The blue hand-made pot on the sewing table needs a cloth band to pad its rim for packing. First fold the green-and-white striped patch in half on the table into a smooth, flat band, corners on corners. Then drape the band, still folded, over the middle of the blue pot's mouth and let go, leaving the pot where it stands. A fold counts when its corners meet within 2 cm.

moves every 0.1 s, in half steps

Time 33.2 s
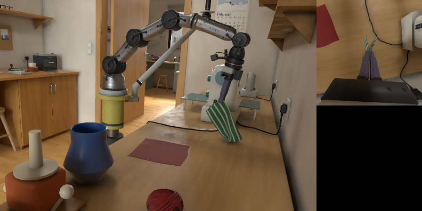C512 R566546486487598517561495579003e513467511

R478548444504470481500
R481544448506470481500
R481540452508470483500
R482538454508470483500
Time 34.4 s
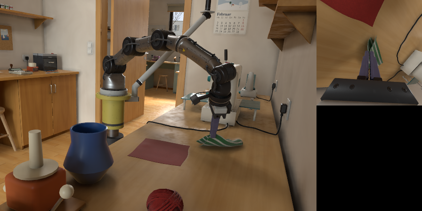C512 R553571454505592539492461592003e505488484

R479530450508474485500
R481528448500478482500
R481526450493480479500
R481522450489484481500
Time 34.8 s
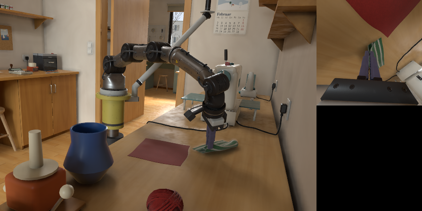C512 R549576444511591540471465589003e501499476

R479520450488488484500
R482514456488492487500
R485510466491496493500
R491508479495498497500
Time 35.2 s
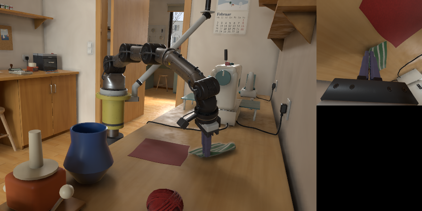C512 R545580435517593534464474590003e497501473

hold
hold
hold
R503474506500502502500
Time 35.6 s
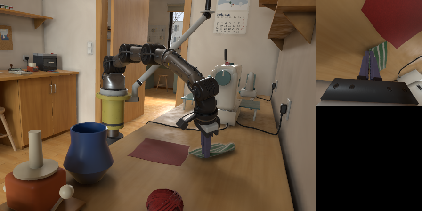C512 R545579435517593534464474590003e496501472

R504448512499504506500
R502430518498510512500
R500426526498516518500
R500426530499520522500
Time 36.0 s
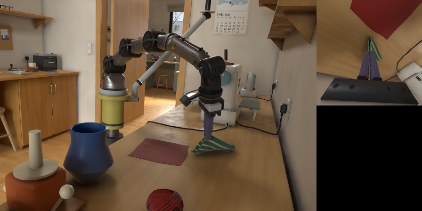C512 R546564439510595531475472593003e498490477

R498434533497522525500
R498444533496522527500
R498450533496524527500
R498456533493524525500
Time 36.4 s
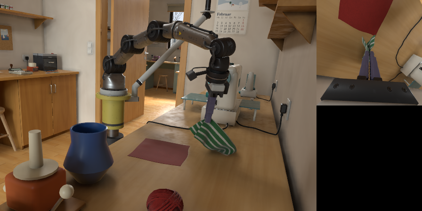C512 R545552446496596527498473596003e501481483

R498456533493524525500
R501462536493524525500
R501462536491522525500
R501464538491522523500
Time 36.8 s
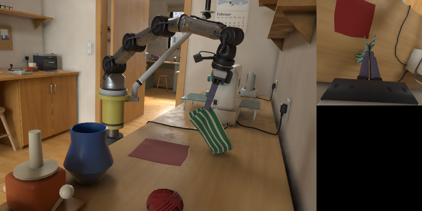C512 R546543454483596523519481596003e504475490

R504466542489524524500
R504466546489524524500
R509466551489522524500
R517466562489520522500
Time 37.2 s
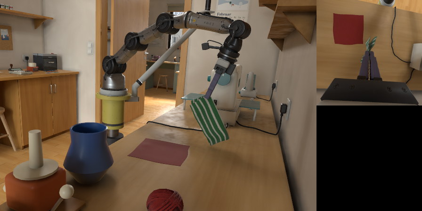C512 R547536465470594518538494592003e509472497

R528466575490518517500
R539472581495514507500
R552482584501510496500
R560492583506512487500
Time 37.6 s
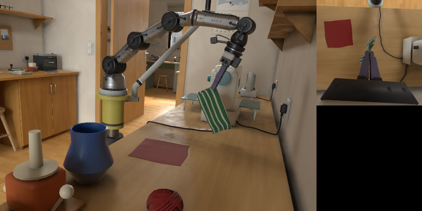C512 R557531483469593519547497588003e513469507

R566498582508516483500
R568506582509520481500
R568514582511522480500
R562522572512522482500
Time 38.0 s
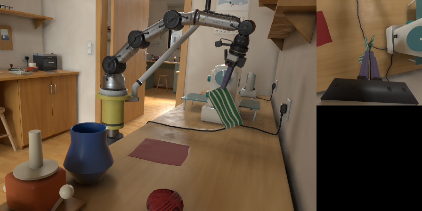C512 R572532500486595529559484580003e515466514

R555530561510518485500
R538536545506512487500
R524534529505508491500
R512522515
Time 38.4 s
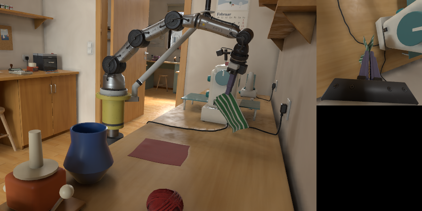C512 R579539509495594534564476573003e516467517

hold
hold
hold
hold
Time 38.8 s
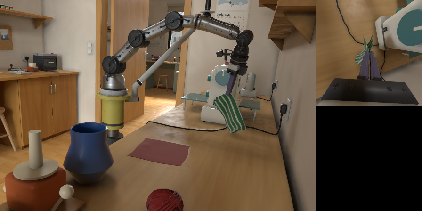C512 R579540509496594534563476573003e517467517

hold
hold
hold
hold
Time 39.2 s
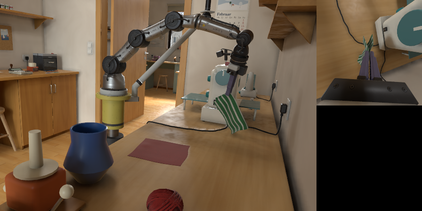C512 R579540509496594534563476573003e517467517

hold
hold
hold
hold
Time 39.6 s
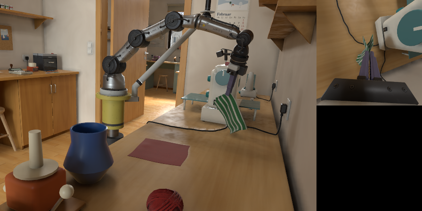C512 R579540509496594534563476574003e517467517

hold
hold
hold
hold
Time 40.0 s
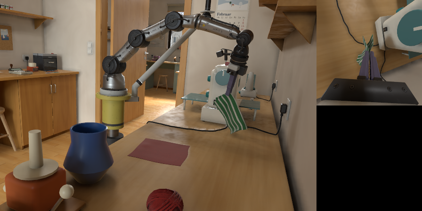C512 R579540509496594534563476574003e517467517

hold
hold
hold
hold
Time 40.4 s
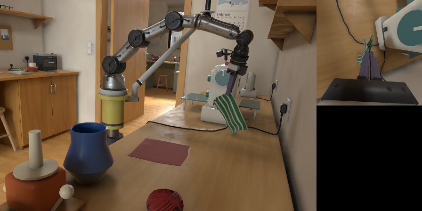C512 R579540509496594534563476574003e517467517

hold
hold
hold
hold
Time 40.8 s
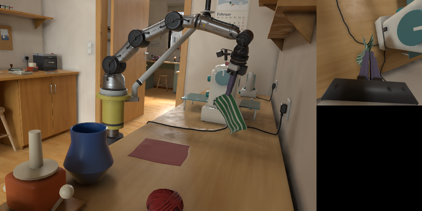C512 R579540509496594534563476574003e517467517

hold
R489504477
R478508455500500498500
R470512440499498496500
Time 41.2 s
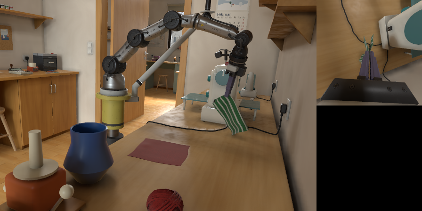C512 R576541503497594534563475574003e515467514

R467514432499494496500
R466518430499490496500
R468522430499488494500
R469526432501484490500
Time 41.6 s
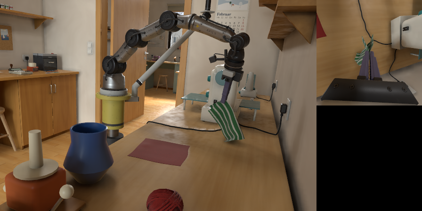C512 R569545487498594534556473578003e512468507

R469528432500480488500
R469530434500476488500
R471532437500474488500
R474532445500474488500
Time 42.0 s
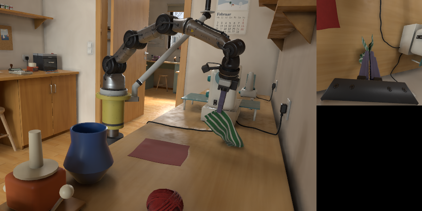C512 R562552473501594535538468587003e508473498

R480528454502476488500
R488518473501486492500
hold
hold
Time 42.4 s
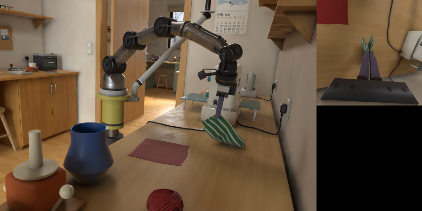C512 R560555468502593535528465589003e507476494

hold
R491478511500500502500
R483452524501498504500
R483434539502498512500
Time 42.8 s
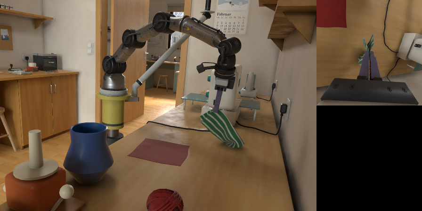C512 R558548472500593536529466590003e505471496

R485428551503496520500
R494430561504494528500
R507440570502492532500
R523456580498490531500
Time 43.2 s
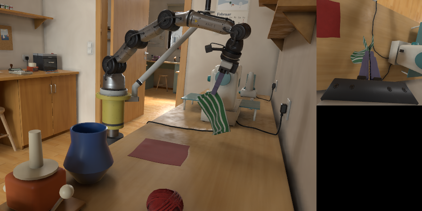C512 R558534486479591536531471591003e510468503

R536472584493488523500
R547490582487488510500
R557504579484490500500
R558514571485494496500
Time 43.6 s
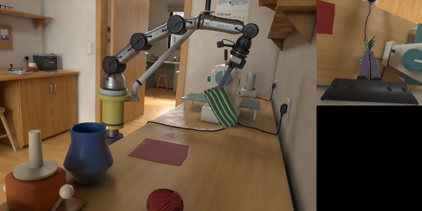C512 R569533504470592525525483595003e519471516

R554520559489496495500
R546518544493498495500
R535518534
R521510519
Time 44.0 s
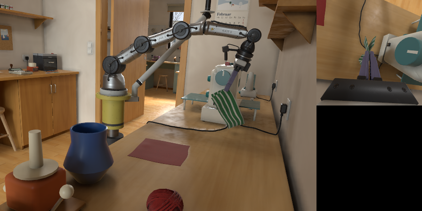C512 R578537513472594520523486596003e525476523

R507504505
hold
hold
hold
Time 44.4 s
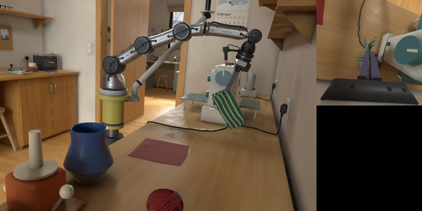C512 R578537513473594520524486596003e526477523

hold
hold
hold
hold
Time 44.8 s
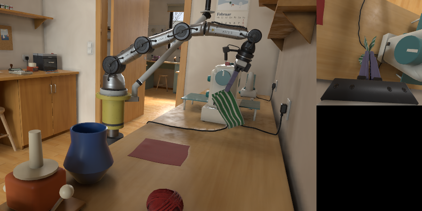C512 R578537513473594520524486596003e526477523

hold
hold
hold
hold
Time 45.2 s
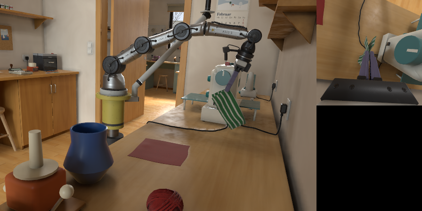C512 R578537513473594520524486596003e526477523

hold
hold
hold
hold
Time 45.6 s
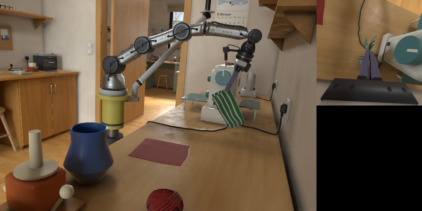C512 R578537513473594520524486596003e526477523

hold
hold
hold
hold
